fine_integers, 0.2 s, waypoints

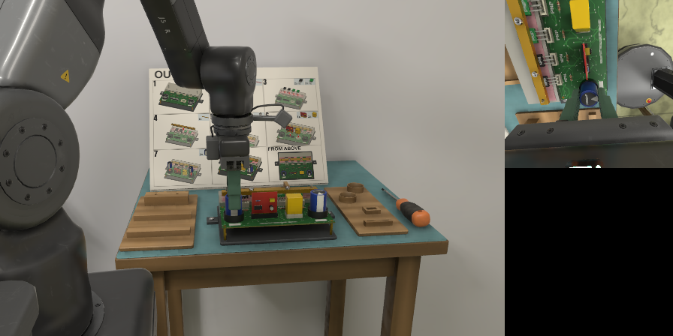R 373 -266 71, 0 0 -100, -100 8 0, 29. Base. Camera -345 -162 360, 94 -18 -30, -19 -98 0
37309,-26585,7113,21277,-23070,34,2860,0,0,0

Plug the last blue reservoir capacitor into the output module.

37303,-26599,7145,21276,-23069,15,4660,-1,-17,-1
